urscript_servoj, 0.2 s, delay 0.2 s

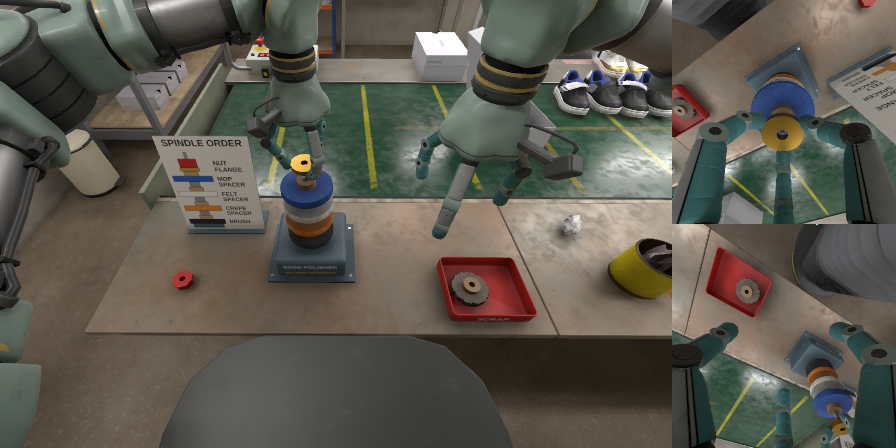R joints 101 39 -72 120 -120 135 124, 391 -166 1095, 0 0 -100, -1 100 0, 113, tips 0 -65 147, 56 32 147, -56 32 147. L joints 103 19 -87 88 -119 120 120, 511 56 1062, 0 0 -100, 0 100 0, 42, tips 0 28 146, 27 -15 146, -24 -15 146. Torso joints 354. Base. Head 0 50. Camera 104 -1 1384, 64 0 -77, 0 -100 0
servoj([1.7654, 0.6838, -1.2652, 2.0904, -2.0991, 2.3601, 2.1632]) # right
rq_move(52) # right
set_thumb([0.000, -0.065, 0.147]) # right
set_index([0.056, 0.032, 0.147]) # right
set_middle([-0.056, 0.032, 0.147]) # right
servoj([1.7949, 0.3274, -1.5155, 1.5420, -2.0836, 2.1028, 2.0898]) # left
rq_move(180) # left
set_thumb([0.000, 0.028, 0.146]) # left
set_index([0.027, -0.015, 0.146]) # left
set_middle([-0.024, -0.015, 0.146]) # left
set_torso([0.354])
set_base([0.000, 0.000, 0.0000])
set_head([-0.0005, 0.8733])

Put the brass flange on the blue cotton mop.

servoj([1.7764, 0.3308, -1.5171, 1.5517, -2.0926, 2.0892, 2.1014]) # left
rq_move(206) # left
set_thumb([0.000, 0.012, 0.140]) # left
set_index([0.005, -0.003, 0.137]) # left
set_middle([-0.005, -0.006, 0.138]) # left
set_base([0.000, 0.000, -0.0001])
set_head([0.0001, 0.8708])
